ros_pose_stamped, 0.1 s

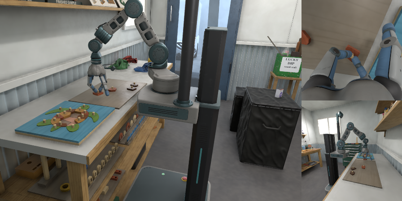R 479 -28 872, 0 0 -100, 53 85 0, 5, tips 0 -12 155, 110 0 149, 0 13 156, -110 0 150. Base. Camera -183 1101 1309, 26 -89 -36, -96 -29 3
pose: {position: {x: 0.4793, y: -0.0284, z: 0.8719}, orientation: {x: 0.275, y: 0.961, z: 0.002, w: 0.000}}
gripper: {position: 0.0052}
thumb: {thumb_x: 0.0000, thumb_y: -0.0117, thumb_z: 0.1554}
index: {index_x: 0.1102, index_y: 0.0000, index_z: 0.1489}
middle: {middle_x: 0.0000, middle_y: 0.0125, middle_z: 0.1559}
ring: {ring_x: -0.1096, ring_y: 0.0000, ring_z: 0.1497}
base: {forward: 0.0000, left: 0.0000, turn_left: 0.000}

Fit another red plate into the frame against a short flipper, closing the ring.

pose: {position: {x: 0.4724, y: 0.0105, z: 0.8878}, orientation: {x: 0.203, y: 0.979, z: 0.002, w: 0.000}}
gripper: {position: 0.0000}
thumb: {thumb_x: 0.0000, thumb_y: 0.0047, thumb_z: 0.1451}
index: {index_x: 0.1032, index_y: 0.0000, index_z: 0.1529}
middle: {middle_x: 0.0000, middle_y: -0.0155, middle_z: 0.1369}
ring: {ring_x: -0.1044, ring_y: 0.0000, ring_z: 0.1532}
